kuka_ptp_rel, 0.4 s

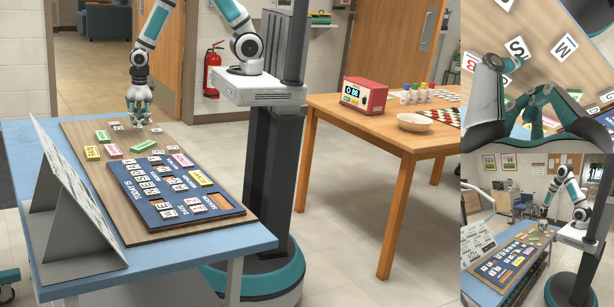R joints 9 29 126 1 25 -93, 468 -62 71, 0 1 -100, 13 99 1, 50, tips 0 -47 147, -20 7 93, 15 21 147, -15 21 147, 13 4 122. Torso joints 698. Base. Camera 769 1767 684, -33 -87 -37, -94 33 7

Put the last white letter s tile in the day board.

PTP_REL {A1 5.34, A2 3.12, A3 -1.80, A4 -0.14, A5 -0.92, A6 2.13}
GRIP(50.3)
